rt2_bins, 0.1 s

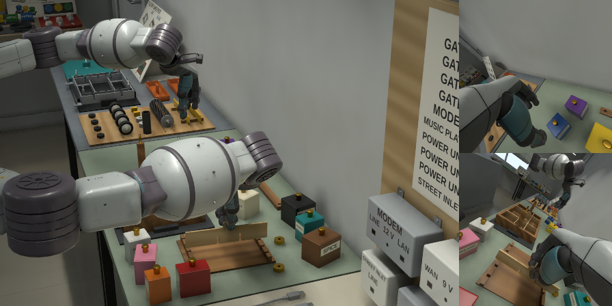R 786 -316 951, 1 10 -100, 5 99 10, 0, tips 21 48 153, 34 69 155, 10 68 155. L 847 244 1028, 0 0 -100, -53 -85 0, 62, tips 22 -16 153, 33 -96 155, 9 -100 155. Base. Camera 364 -1605 1708, 29 87 -40, 95 -32 -2

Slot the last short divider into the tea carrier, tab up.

0 133 136 135 128 128 128 254 128 128 128 128 128 128 128 128 128 133 126 112 128 128 147 160 128 126 128 128 131 128 128 131 128 128 128 128
